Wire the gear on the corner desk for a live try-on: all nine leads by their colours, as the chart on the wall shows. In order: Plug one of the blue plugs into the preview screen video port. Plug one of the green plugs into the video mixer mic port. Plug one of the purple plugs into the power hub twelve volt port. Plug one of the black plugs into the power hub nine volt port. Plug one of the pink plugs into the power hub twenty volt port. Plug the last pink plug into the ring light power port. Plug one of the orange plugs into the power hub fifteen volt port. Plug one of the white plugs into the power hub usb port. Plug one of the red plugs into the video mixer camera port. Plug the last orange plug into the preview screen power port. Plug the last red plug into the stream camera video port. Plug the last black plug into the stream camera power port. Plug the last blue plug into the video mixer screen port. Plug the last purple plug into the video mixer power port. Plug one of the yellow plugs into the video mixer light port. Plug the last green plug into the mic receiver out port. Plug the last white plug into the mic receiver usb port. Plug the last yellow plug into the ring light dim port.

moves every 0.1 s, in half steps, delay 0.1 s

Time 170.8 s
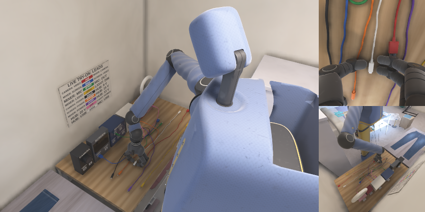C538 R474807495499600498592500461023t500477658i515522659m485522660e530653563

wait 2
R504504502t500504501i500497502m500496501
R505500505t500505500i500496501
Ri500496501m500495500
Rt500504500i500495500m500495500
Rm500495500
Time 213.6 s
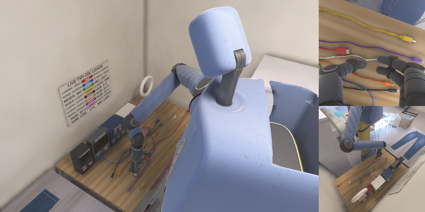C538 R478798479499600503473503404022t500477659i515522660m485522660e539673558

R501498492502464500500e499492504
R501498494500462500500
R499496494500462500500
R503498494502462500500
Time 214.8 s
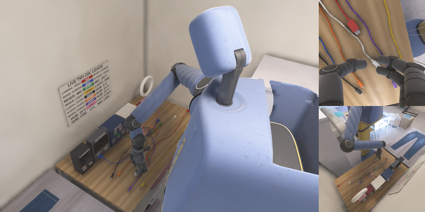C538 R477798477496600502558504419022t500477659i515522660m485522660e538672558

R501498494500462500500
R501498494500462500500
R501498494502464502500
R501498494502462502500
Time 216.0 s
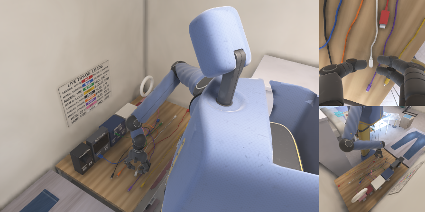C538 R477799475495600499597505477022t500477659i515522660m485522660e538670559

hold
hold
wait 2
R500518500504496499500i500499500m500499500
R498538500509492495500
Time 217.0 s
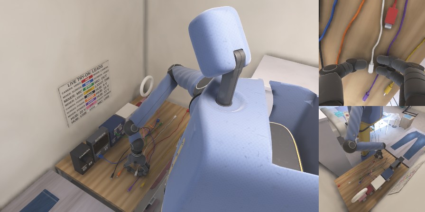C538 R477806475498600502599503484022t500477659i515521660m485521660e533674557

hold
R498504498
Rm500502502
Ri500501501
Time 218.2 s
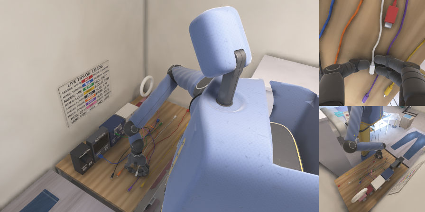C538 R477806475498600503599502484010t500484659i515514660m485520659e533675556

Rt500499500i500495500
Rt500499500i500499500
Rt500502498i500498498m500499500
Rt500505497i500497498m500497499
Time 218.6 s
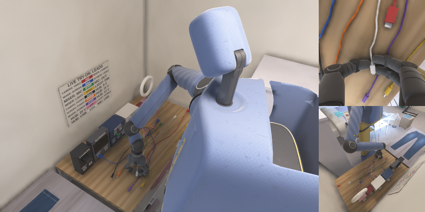C538 R477806475498600503599503483009t500484659i515510661m485520659e533675556

hold
hold
hold
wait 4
R499494496
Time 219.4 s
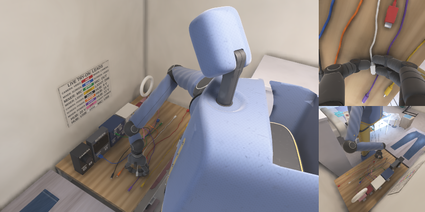C538 R477806475498600503599503483007t500486658i515510660m485520659e533675556

R499488496
R500482498
R502476498
R502474496
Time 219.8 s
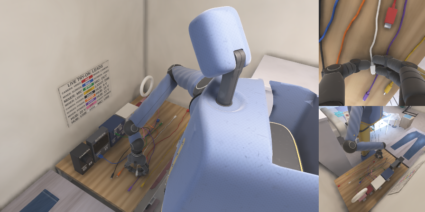C538 R477803475497600503599503483007t500486658i515510660m485520659e533674557

R501476496
R500484498
hold
hold
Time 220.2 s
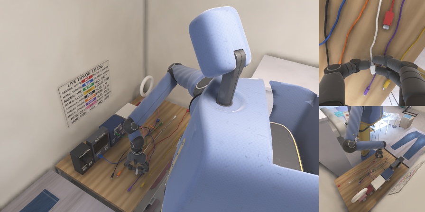C538 R477800475497600503599503483007t500486658i515510660m485520659e533673557

hold
R502478500500502500500t500507496i500494497m500495498
R503458504498508500500t500513493i500490494m500490496
R505442511498518500500t500516490i500486492m500487494
R506434517496528499500t500516490m500487494
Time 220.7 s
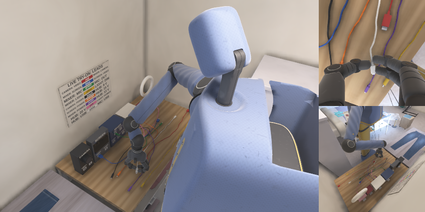C538 R477795476497600502598503479005t500487658i515510659m485519659e535669559

R507430521496534499500m500487494
R507430523496536501500
R510436530496538501500e549444523
R513442538494538501500
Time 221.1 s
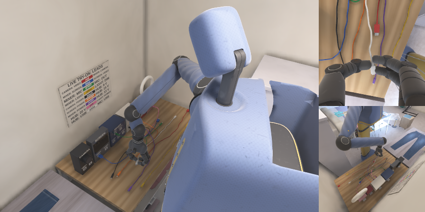C538 R478782480497600500591503458004t500488657i515509659m485519659e541661562

R514450546494538501500
R519460553496538501500
R523468557496538501500t500512492i500489494m500489495
R522474561496538501500t500510494i500491495m500491496
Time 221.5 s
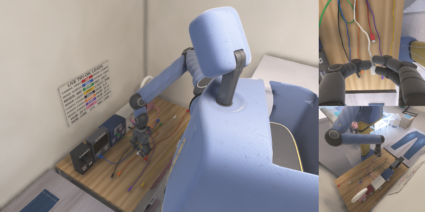C538 R481772490495600497575502434004t500488657i515509659m485519659e554650566

R522480563496538503500
R524484564496538503500
R526488564496538503500
R524490566497538506500
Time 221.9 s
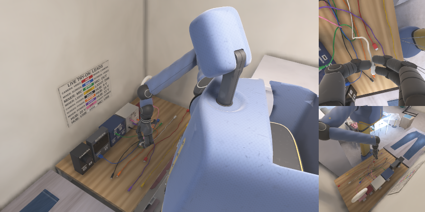C538 R486768504493600496553500416004t500487657i515509659m485519659e571639567

R524492564497538506500
R526496564497538506500
R524498564497538506500
R524498566497538506500
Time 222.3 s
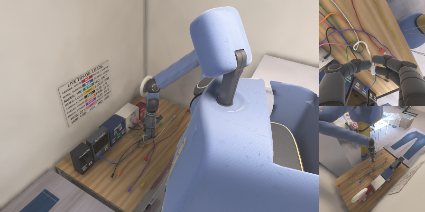C538 R492767520488599496524499403004t500487657i515509659m485519659e588627565

R526500566499538504500
R526502564499538504500
R524502562499538506500t500512493i500490495m500490496
R524504564499538506500t500511494m500491496
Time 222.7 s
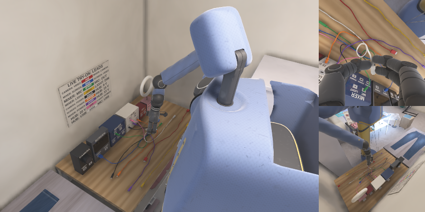C538 R496767533484599499499499400004t500487657i515509659m485519659e595622563

R524508564501538506500
R522512563501538506500e525490493
R523520559501538506500t500512493m500490495
R519526557501538506500t500513492i500488494m500488495
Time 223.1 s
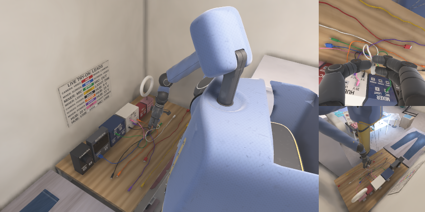C538 R501770549480598504468498405004t500488658i515509660m485519659e602617561

R518540547501536504500t500515490i500487492m500487494
R513548540503534504500t500516490i500486492m500486494
R510546530503524504500
R507534521502512502500
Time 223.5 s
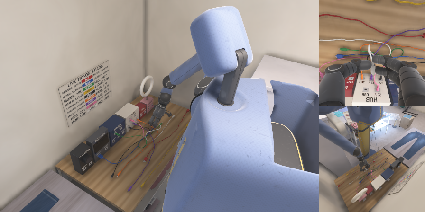C538 R504778558479597510447497415004t500488657i515509659m485519659e601618562

R505520511
R505510505502502500500t500514491i500487493m500487494
R502502500t500511494i500490495m500490496
R500498498
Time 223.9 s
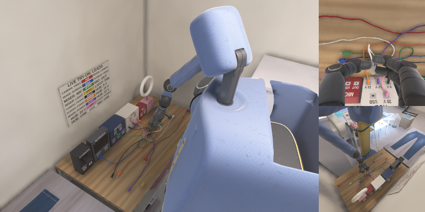C538 R506784562479597512442497419003t500488657i515509659m485519659e599620562

hold
hold
hold
R470498514498500500500
R439498534496500499500
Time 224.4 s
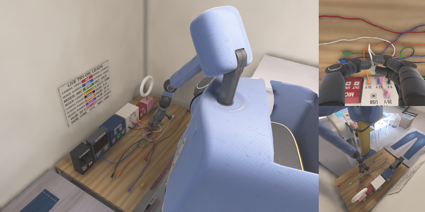C538 R505784562479597512442498419004t500488658i515509660m485519660e598620562

R419498546494500497500t500512493i500489494m500489495
R417500546494502497500t500511493i500490494m500490495
R426498539496502498500
R439496532498500498500
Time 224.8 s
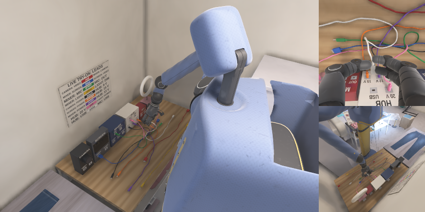C538 R490785571480598508442495419004t500488658i515509660m485519660e589627565

R459496521498500498500
R472496513
R483496510
R492496503
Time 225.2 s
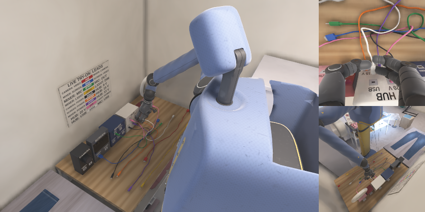C538 R480785577482598506441494419004t500488658i515509660m485519660e581633566

R496498499500500500500
hold
hold
hold
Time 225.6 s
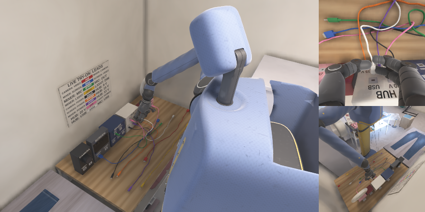C538 R479785578482598506441494419004t500488658i515509660m485519660e581633566

hold
R493492505
R483490510
R481492510
R485496508
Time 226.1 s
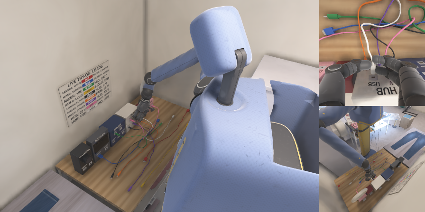C538 R476785579481598506441494419004t500488658i515509660m485519660e580634566

R491496507
R494498501
R496500499
R496500499
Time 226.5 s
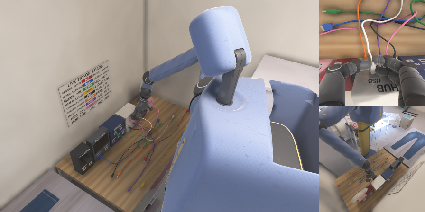C538 R474785581482598506441494419004t500488658i515509660m485519660e578635567

R496496499
R494494501
R492494503t500512493i500489494m500489495
R489494505t500514491i500488493m500488494
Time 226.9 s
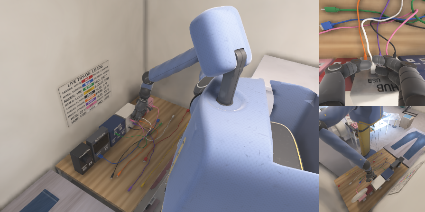C538 R473785581482598506441494419004t500488658i515509660m485519660e577635567

R487492506t500515490i500486492m500487493
R485494508t500516490m500486493
R485494506
hold
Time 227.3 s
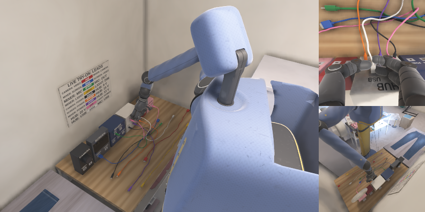C538 R473785582482598506442494419004t500488658i515509659m485519660e576636567

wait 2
R491494505
hold
R489494507498500502500
R485494508496500503500
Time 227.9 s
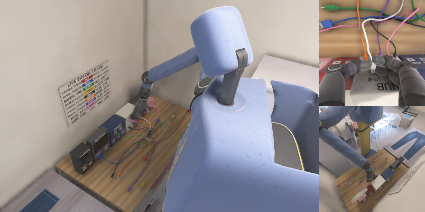C538 R473785582482598506442494419004t500488658i515509659m485519660e576636567

R483494510502500500500
R485494508511502493500
R485492508509502495500
R485492508500502500500
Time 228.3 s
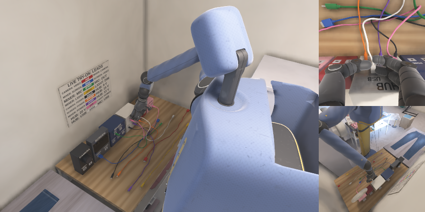C538 R472785582484598509442498419004t500488658i515509659m485519659e575637567

R485492510496502503500
hold
R487492510498500502500
hold
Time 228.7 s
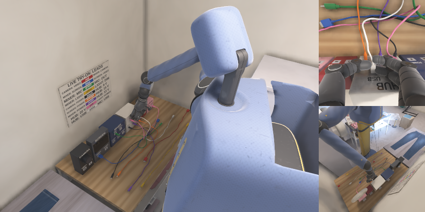C538 R472785582482598507442495419004t500488658i515509659m485519659e575637567

hold
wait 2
R492494503t500513491i500489493m500488494
R496494499t500500498i500502498m500498498
R498494498t500485501i500517500m500509500
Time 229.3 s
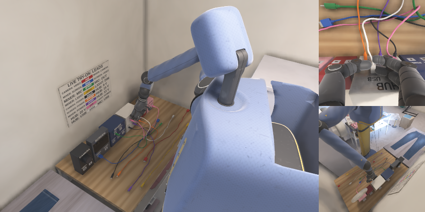C538 R472785582482598507442495419004t500488658i515509659m485519659e576636567

R501492496t500480502i500522501m500513501
R509476495500504500500t500479502i500521501m500514501
R523460495500506500500t500489501i500515501m500512501
R548464504500514498500t500497499i500507500
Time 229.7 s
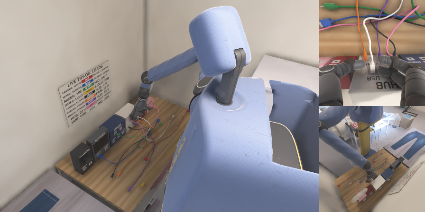C538 R472784582482598507441494419036t500470659i515528660m485529660e577635567

R571480515500524498500t500501500i500500501m500501500
R587496529498532498500i500497500m500498500
R594506540498536498500m500497500
R595510549498538498500
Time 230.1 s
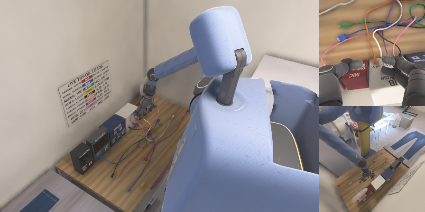C538 R486779585484598509429495430044t500467659i515533660m485534660e586629566

R595508549500538498500
R596506549501538496500
R595506549501538496500
R596506551498538498500
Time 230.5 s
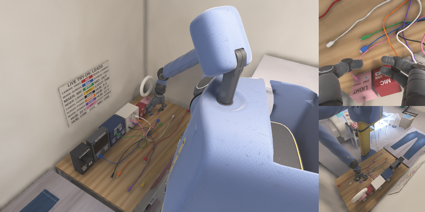C538 R506782596489599512412496453043t500467659i515532660m485532660e594623564

R595506549498538498500
R594506551500538498500e523494495
R592506550500538498500e521498495
R594506551498538498500
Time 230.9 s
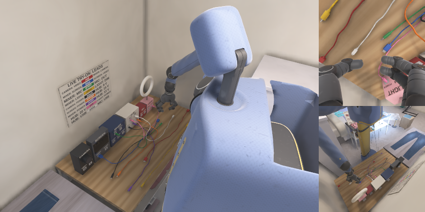C538 R529784609495599514401498483042t500467659i515532660m485532660e601618562

R596506549498538498500
R596508549498538498500
R595506549498538498500
R595508547498538498500
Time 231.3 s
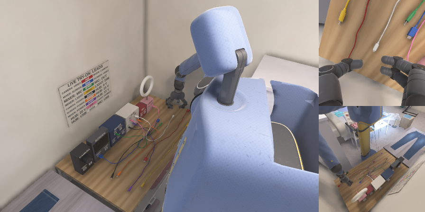C538 R550786620500599513401499512042t500467659i515532660m485532660e603616561

R593510544498538498500
R582522535498534498500
R563532524500526498500
R537536511500516498500
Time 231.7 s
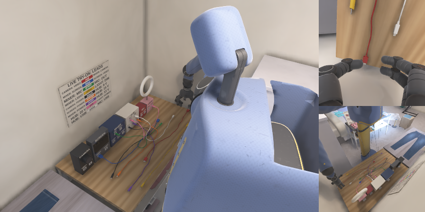C538 R566790628504599510406500535042t500467659i515532660m485532660e603617561

R514532504500508500500
R504524499
R501514496502502500500
hold
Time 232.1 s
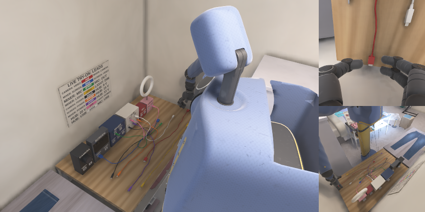C538 R571797630505599509409501542042t500467659i515532660m485532660e599622562

hold
hold
hold
R500510500500502500500t500505500i500496500m500496500
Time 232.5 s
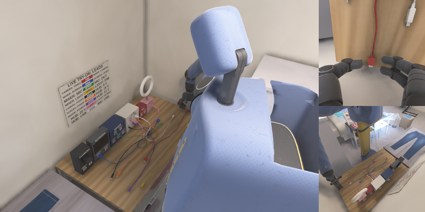C538 R572798630506599510410501543042t500467659i515532660m485532660e598622562

R502522502t500506500i500495500m500495500
R502526500500502500500i500495500m500495500
R502522498t500501499i500499500m500499500
R502518496t500507496i500493497m500493497
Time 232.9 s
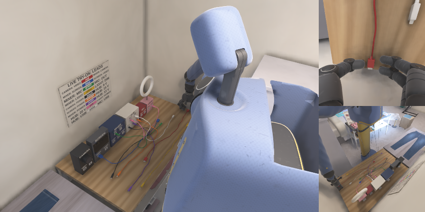C538 R572802630506599510410501544033t500472659i515528660m485528660e596625563

R501514496t500500499i500498499m500498499
R501510496t500508496i500491497m500491497
R500508498t500497502i500501502m500502502
Rt500504499i500497500m500497499
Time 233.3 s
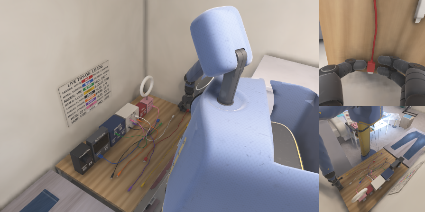C538 R571806630506599510410501544022t500477656i515521657m485522658e593628564

Rt500496503i500505504m500504502
Rt500496502i500507505
Rt500495503i500508506
Rt500502503i500501505m500497501
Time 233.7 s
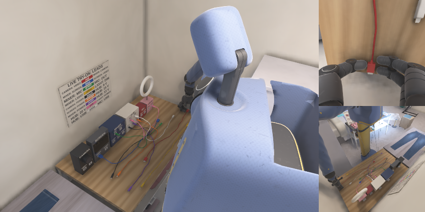C538 R571806630505599510410501544024t500476657i515521657m485524659e593628564

R501500496t500504502i500499504m500496501
R499496494t500505501i500498503m500495500
Rt500504500i500497502m500495500
Rt500503500i500496501m500495500
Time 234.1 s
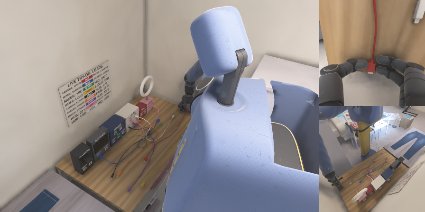C538 R571806630505599510410501544019t500479659i515520659m485521660e594628564

R502500496t500503500m500495500
Rt500498500i500496502m500500499
Ri500497501m500501499
Ri500496501
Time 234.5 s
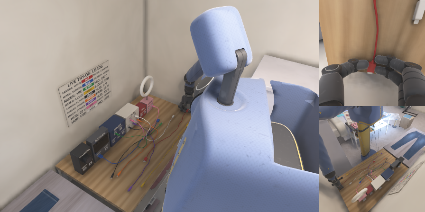C538 R571806630505599510410501544014t500481659i515516659m485518661e594628564

Ri500496501
hold
Ri500497501
Ri500496501
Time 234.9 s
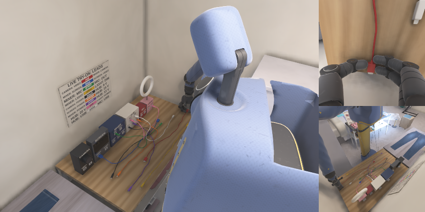C538 R571806630505599510410501544014t500479658i515512659m485519660e594628564

hold
Ri500496501
Ri500496501
Rt500502500i500501501
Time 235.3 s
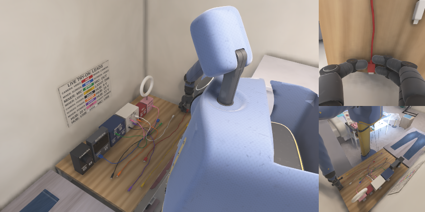C538 R571806630505599510410500544013t500478659i515509659m485519660e594628564

Rt500504499i500499500m500498500
Rt500506498i500499499m500497499
hold
R502500496
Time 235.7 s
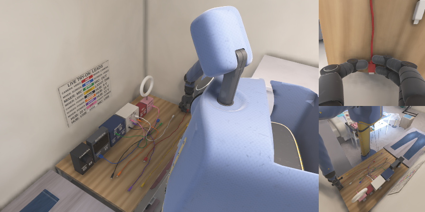C538 R571806630505599510410501544012t500480659i515509659m485519660e594628564

R502494496m500497499
R502488496
R502480496
R502476496i500497499
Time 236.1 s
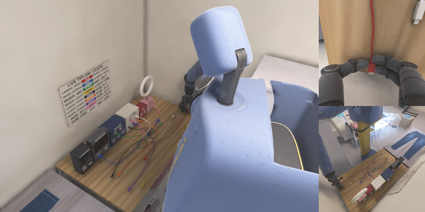C538 R571805630506599510410501544011t500481658i515510660m485519660e594627564

R501474496i500496499m500497499
R500474498
R502482500
R500492498t500503499i500497499
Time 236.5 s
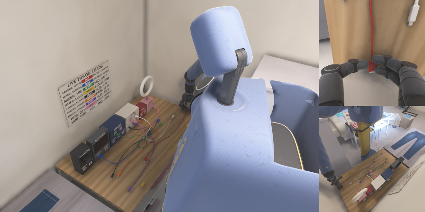C538 R571800630506599510410501544010t500481659i515510660m485518660e597623563

hold
hold
R499478496t500505498i500496498m500497499
R493456491t500509496i500492496m500493498
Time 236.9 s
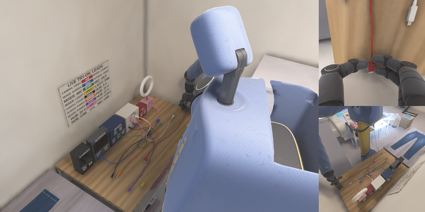C538 R571800630506599510410501544010t500481659i515510661m485518660e597624563

R484436484t500514492i500488493m500490495
R477424477t500515491i500487492m500488494e536472489
R469412472t500516490i500486492m500487493
R462406465t500518489i500485491m500486492
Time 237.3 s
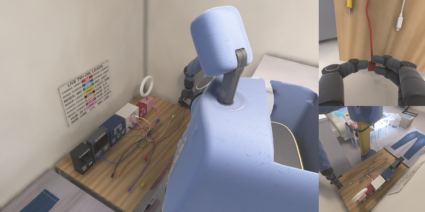C538 R567787627506599510410501544009t500482659i515509660m485517660e607614559

R453412456t500520488i500483490m500484492
R442424448t500521487i500482489m500483491
R435440441
R430454432m500482490
